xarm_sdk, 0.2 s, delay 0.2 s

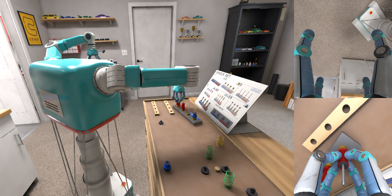R 521 -358 937, -1 0 -100, 68 -74 -1, 14, tips 0 -13 122, 13 0 122, 0 14 122, -14 0 122. L 368 328 1179, -1 0 -100, 0 -100 0, 126, tips 0 73 123, 73 0 123, 0 -73 123, -73 0 123. Base. Camera -344 -677 1327, 77 52 -37, 55 -83 -4
right.set_servo_cartesian([521.4, -358.5, 936.6, -179.7, 0.4, 42.6])
right.set_gripper_position(92)
right.move_thumb(0.0, -13.2, 121.8)
right.move_index(13.2, 0.0, 122.3)
right.move_middle(0.0, 13.9, 121.7)
right.move_ring(-13.7, 0.0, 122.1)
left.set_servo_cartesian([368.1, 328.3, 1179.2, 179.9, 0.7, 0.0])
left.set_gripper_position(850)
left.move_thumb(0.0, 72.7, 123.1)
left.move_index(72.8, 0.0, 123.1)
left.move_middle(0.0, -72.8, 123.1)
left.move_ring(-72.8, 0.0, 123.1)
base.move(0.0, 0.0, 0.0)

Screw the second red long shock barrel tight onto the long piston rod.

right.set_servo_cartesian([521.1, -358.1, 937.1, -180.0, 0.2, -7.2])
right.set_gripper_position(0)
right.move_thumb(0.0, -2.7, 115.8)
right.move_index(-5.0, 0.0, 111.3)
right.move_middle(0.0, -2.2, 112.1)
right.move_ring(3.9, 0.0, 111.8)
left.set_servo_cartesian([367.8, 328.1, 1179.4, 179.9, 0.7, 0.0])
base.move(0.1, 0.0, 0.0)
